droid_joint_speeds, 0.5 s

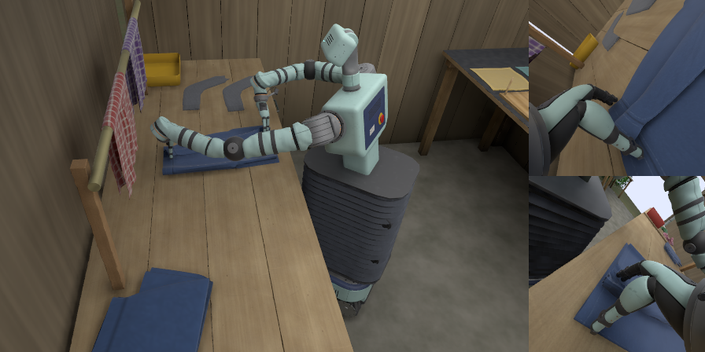R joints 84 35 -63 91 134 -90 -35, 446 24 827, 0 0 -100, -63 77 0, 81, tips 13 -10 103, 18 87 105, 3 89 105. L joints 70 47 -9 38 100 -95 -29, 687 391 826, 0 -1 -100, -70 71 -1, 81, tips 13 11 103, 18 -86 105, 3 -90 105. Torso joints 149. Base. Camera -335 1385 1893, 37 -66 -66, -85 -52 4

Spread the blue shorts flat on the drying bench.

[-0.01, 0.02, 0.01, -0.02, 0.02, -0.02, -0.03, 0.00, 0.000, 0.000, 0.000, 0.000, 0.000, 0.000, 0.000, 0.000, 0.000, 0.04, -0.03, -0.01, -0.05, -0.03, 0.02, -0.01, 0.00, 0.000, 0.000, 0.000, 0.000, 0.000, 0.000, 0.000, 0.000, 0.000, 0.000, 0.000, 0.000, 0.000]
